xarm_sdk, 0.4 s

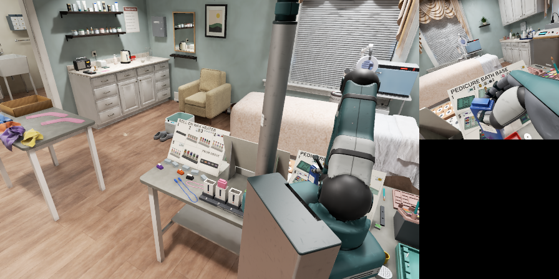R 359 414 313, -2 83 -55, 100 4 2, 19, tips 15 29 124, 21 63 125, 3 63 125. Base. Camera -381 -355 958, 25 85 -46, 96 -27 1
arm.set_servo_cartesian([359.3, 413.7, 312.8, 177.9, -56.5, 94.2])
arm.set_gripper_position(167)
arm.move_thumb(15.1, 29.3, 123.8)
arm.move_index(21.4, 62.7, 125.4)
arm.move_middle(3.4, 63.5, 124.8)
base.move(0.0, 0.0, 0.0)

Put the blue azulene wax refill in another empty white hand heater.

arm.set_servo_cartesian([282.6, 478.2, 312.8, 178.5, -56.7, 104.6])
arm.set_gripper_position(35)
arm.move_thumb(16.8, 46.2, 118.8)
arm.move_index(20.4, 51.2, 121.3)
arm.move_middle(3.7, 57.9, 122.4)
